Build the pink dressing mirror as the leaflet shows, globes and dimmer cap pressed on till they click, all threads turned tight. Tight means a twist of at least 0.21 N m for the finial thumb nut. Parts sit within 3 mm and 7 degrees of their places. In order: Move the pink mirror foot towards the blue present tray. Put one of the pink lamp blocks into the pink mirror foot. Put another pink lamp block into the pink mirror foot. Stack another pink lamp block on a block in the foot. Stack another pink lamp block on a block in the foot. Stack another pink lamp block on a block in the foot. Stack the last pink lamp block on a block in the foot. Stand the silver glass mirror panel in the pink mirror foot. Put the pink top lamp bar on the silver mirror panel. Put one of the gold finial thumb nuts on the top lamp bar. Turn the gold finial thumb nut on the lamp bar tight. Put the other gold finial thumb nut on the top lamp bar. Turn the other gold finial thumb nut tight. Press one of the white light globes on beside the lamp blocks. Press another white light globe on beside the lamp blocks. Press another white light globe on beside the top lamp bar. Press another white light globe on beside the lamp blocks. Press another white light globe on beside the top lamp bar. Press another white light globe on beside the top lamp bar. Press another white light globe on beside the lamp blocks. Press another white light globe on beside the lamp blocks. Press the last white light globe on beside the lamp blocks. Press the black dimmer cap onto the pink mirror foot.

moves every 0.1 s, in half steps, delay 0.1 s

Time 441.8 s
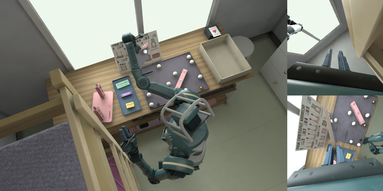C566 R468836486518597519573500432011e480821414 L451807335468432565461446425020e495911276

B496484565
B496484568
B496484565
B496486558
B497489548
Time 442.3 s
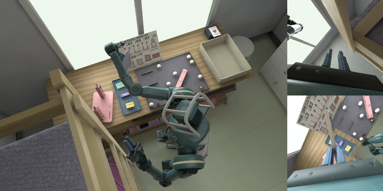C566 R438836469513597523587500451011e466821402 L457807318453432556480446418020e514911272

B498492534
B499496517
B499498509
B497497516
B495494532
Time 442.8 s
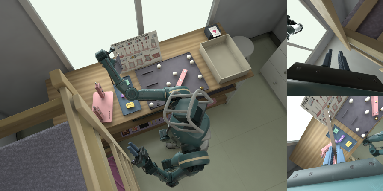C566 R425836459510597524592500461011e461821395 L461807311447432550490446416020e523911272

R500496498500500500500 B493491548
B491489560
B490487567
B490487569
R502498502 B490487566
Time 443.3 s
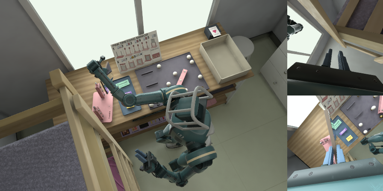C566 R409836438505597525598500479011e457821383 L472807300439432540505446416020e541911272

B491489559
B493491548
B495494533
B497497517
hold
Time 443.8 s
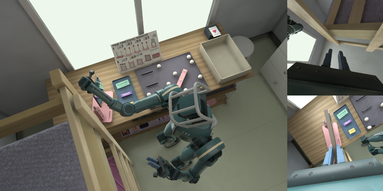C566 R397836413500597526600500499011e455821368 L487807290432432526522446419020e559911277

hold
hold
hold
hold
R506500513502500512500e511500480
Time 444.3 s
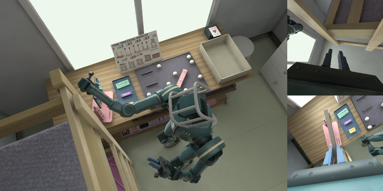C566 R397836412500597526600500500011e455821367 L488807290432432526523446419020e560911277

R510506527501500524500e521500463
R519510532503500532500e524506454
R525512531501500534500e527514452
R533518521499502535500e527526452
R540520512497502537500e528532454
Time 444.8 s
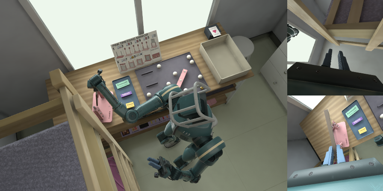C566 R401840419475593525596526500011e460823358 L488807290432432526523447419020e560911277

R542522508495502537500
R542520508495502535500e525532464
R540518508494502531500e515540476
R531516506495502525500e510534484
R516516502498500514500e507522491
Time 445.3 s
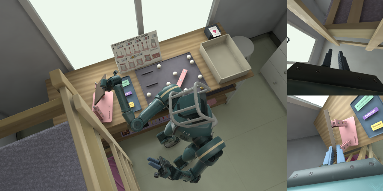C566 R412846422446582521583556496011e467832347 L488807290432432526523446419020e560911277

R506516501e503514495
R502516502e503508495
R500512502
R500510502
R501510504
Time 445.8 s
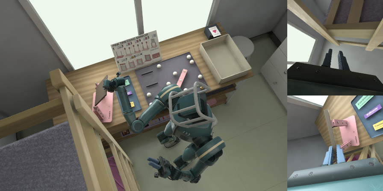C566 R413851422443580520581558496011e468836346 L488807290432432526523447419020e560911277

R503508504500502502500
R507504503
R509504507502504500500
R509506507504506497500
R504506499508506497500
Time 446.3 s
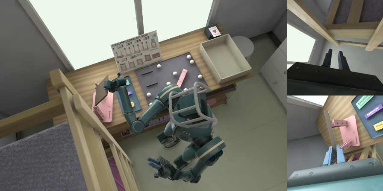C566 R414852423442579520580560496011e468837345 L488807289432432526523447419020e560911277

R497508490511508494500
R492508487511508492500
R488506488511506490500
R481496497507502481500
R470484504502498469500
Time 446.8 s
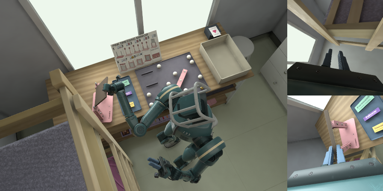C566 R412853419447580529583556498011e472842342 L488807289432432526523447419020e560911277

R458480504499498464500
R448482501499498462500
R441488500499498462500
R437496499499500462500
R435506499497500464500
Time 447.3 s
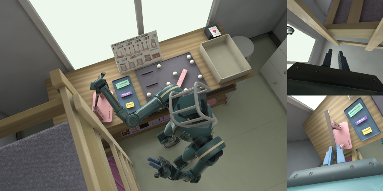C566 R401848420472592528596530500011e460833355 L488807289432432526523447419020e560911277

R437512499497500466500
R456514500497498476500
R482506501
R497494496500500500500
R501492496
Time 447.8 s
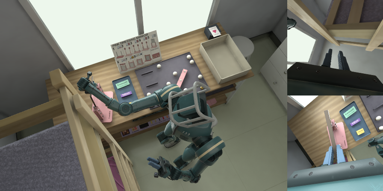C566 R388850420495596526600506500011e451828372 L487807290432432526523446419020e560911277

hold
hold
hold
R502496500
R504496499
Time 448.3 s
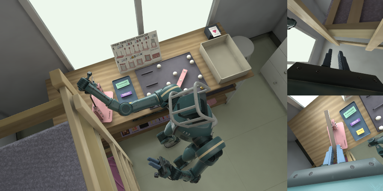C566 R388849420495596526600506500011e451827372 L488807290432432526523447419020e560911277

hold
R502496500
hold
hold
R494522499501500496500
R488546498501500492500
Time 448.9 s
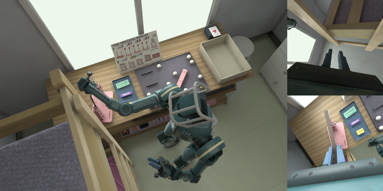C566 R388849420495596526600506500011e451828372 L488807290432432526523446419020e560911277

R488554498501500492500
R492546497501500494500
R496536499
R500528500
R502514500
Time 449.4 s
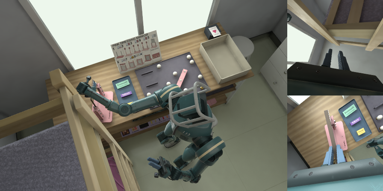C566 R385863419500596527600500499011e449834374 L488807290432432526523446419020e560911277

hold
hold
R500526500e501510494
R500554500e504528487
R502562498e502534488
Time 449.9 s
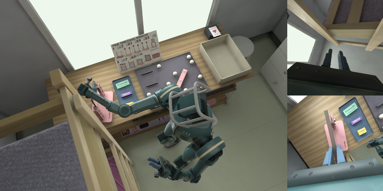C566 R386868419500596527600500500011e450837372 L488807290432432526523446419020e560911277

R502554498e503530492
R502544500500500500500e503524493
R502532500
R502516500
hold
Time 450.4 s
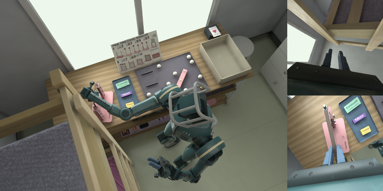C566 R385881419500596527600501500011e451844370 L488807290432432526523446419020e560911277

hold
hold
R502524498
R502548500
R500556500
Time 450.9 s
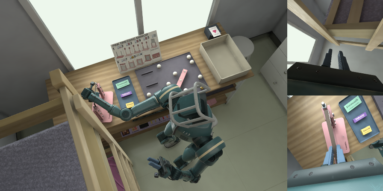C566 R386885419499596527600501500011e451846370 L488807290432432526523447419020e560911277

R500548500
R502538500
R502528500
R502514500
hold
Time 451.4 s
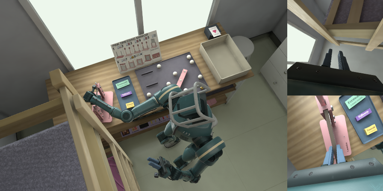C566 R385896419499596528600501500011e452853369 L488807289432432526523447419020e560911277

R502506500
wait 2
R498506500
R496506501497500496500
R496506501
hold
R500506500498500498500
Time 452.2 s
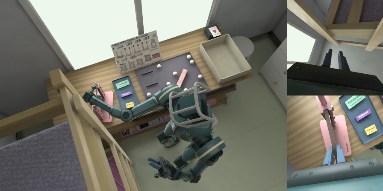C566 R385896419500596528600500500011e451853371 L488807289432432526523447419020e560911277

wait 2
R500506500
R498506500
hold
R498506500498500498500
hold
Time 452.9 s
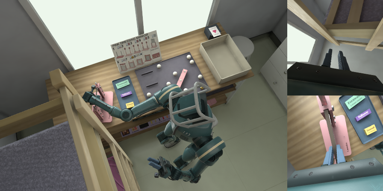C566 R384896419501596528600499500011e451853371 L488807289432432526523447419020e560911277

R500506500
hold
R504506499498500500500
R506506499498500502500
R506506499
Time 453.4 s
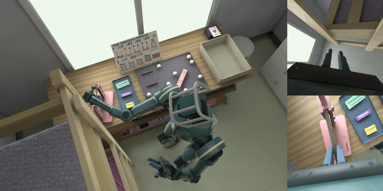C566 R385896419500596528600500500011e451853371 L488807289432432526523447419020e560911277

hold
hold
R502508500498500498523
hold
hold
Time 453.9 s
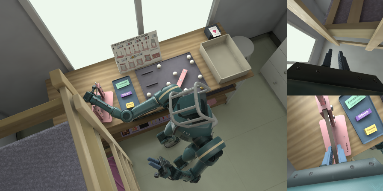C566 R385897419500596527600500500021e452854370 L488807290432432526523447419020e560911277

hold
R500494498
R499468492
R505442489498504500526e503464490
R530438500495522505500
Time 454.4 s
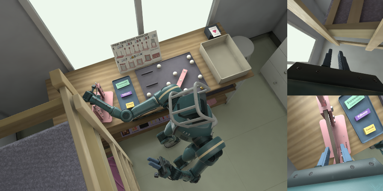C566 R385892418500596527600500500034e451852370 L488807290432432526523446419020e560911277

R557450516491544509500
R577474533490562512500
R587496546488574512500
R590510552487580510500
R589518554487582508500e497502507
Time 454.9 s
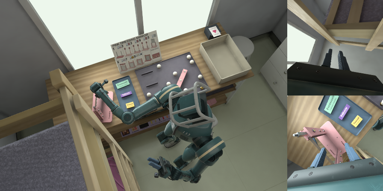C566 R404884426501599516586507450060e454847364 L488807290432432526523447419020e560911277

R585526557489582508500e492502515
R583530557493582505500e491510520
R581538555494582503500e489516524
R577544556494582503500
R572548554494580503500
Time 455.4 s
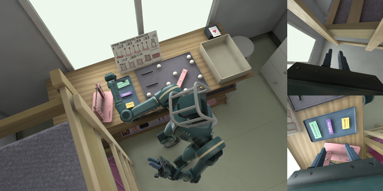C566 R426893441504600505525504403060e452849368 L488807290432432526523446419020e560911277

R572554554496580503500
R570560551498578502500
R566562549500578502500
R563566548500576500500
R563570546500574502500
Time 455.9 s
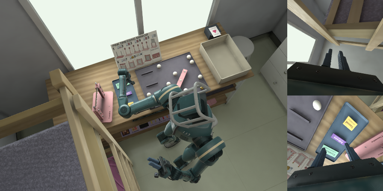C566 R445909455502600499452501412060e448856379 L488807290432432526523446419020e560911277

R561574542502574502500
R560574538502572502500
R551566531502562502500
R540554523502548502500
R520530511502526502500
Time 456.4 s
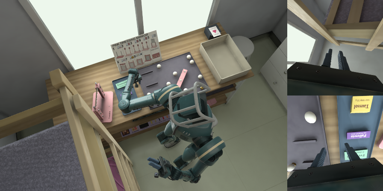C566 R461928465500600499409500459060e447863392 L488807290432432526523446419020e560911277

R507508503502508500500
hold
hold
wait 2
R498502500
hold
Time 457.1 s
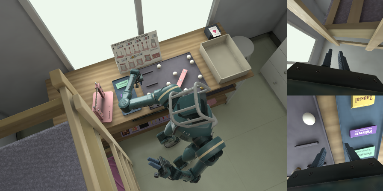C566 R462930466500600500406500466060e447864393 L488807290432432526523447419020e560911277

hold
hold
B501501496
B503503484
B505506468
B507508454
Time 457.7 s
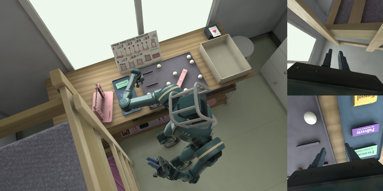C566 R465931468500600500405500469060e448864395 L485807291433432528520447418020e558911276

B510510442
B511511435
B512512432
B511511434
B510510441
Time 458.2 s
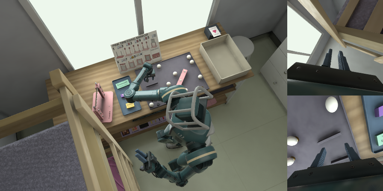C566 R488931479500600500401500489060e456864412 L471807301440432541503447416020e538911272

B508508451
B506506465
B503503481
B501502491
B501504485
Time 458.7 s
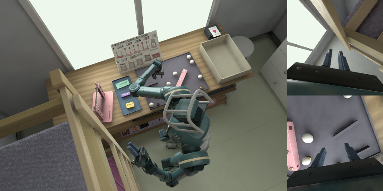C566 R507931484500600500400500505060e465864423 L461807311448432551489447416020e523911272

B502507470
B504510454
B505513442
B506515434
B506516432
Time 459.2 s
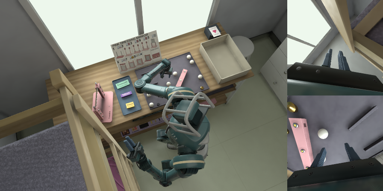C566 R527931485500600500402500521060e474864430 L455807322456432558476446419020e512911273

B506515434
B505513440
B504511449
B503508463
B502505480
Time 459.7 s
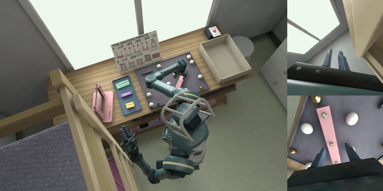C566 R557931480500600500409500542060e494864439 L450807337470432566459447426020e494911277

hold
hold
hold
hold
hold
R496518501
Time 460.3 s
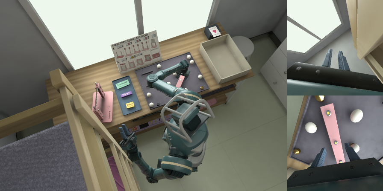C566 R559931480500600500410500544060e497864440 L450807339471432567457446427020e491911278

R494536501
R496538501
R496534501
R498532500
R500530500500498500460
